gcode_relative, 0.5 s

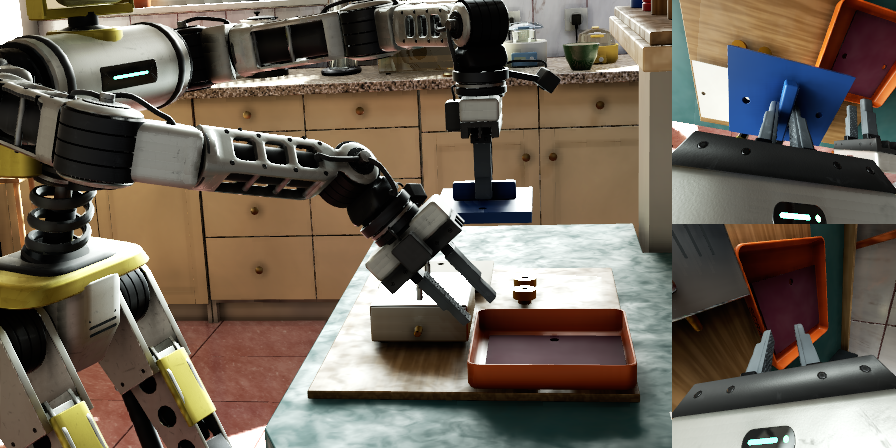R 621 -53 81, 64 21 -74, 70 23 67, 30. L 573 113 181, 0 0 -100, 31 -95 0, 16. Base. Camera 1087 -1208 469, -47 85 -22, 88 47 -6

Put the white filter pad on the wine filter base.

T1 G91 G1 X-78.5 Y-22.4 Z14.7 A2.8 B-9.5 C-0.2 S29.9
T2 G91 G1 X0.0 Y0.0 Z0.0 A0.0 B0.0 C0.0 S0.0
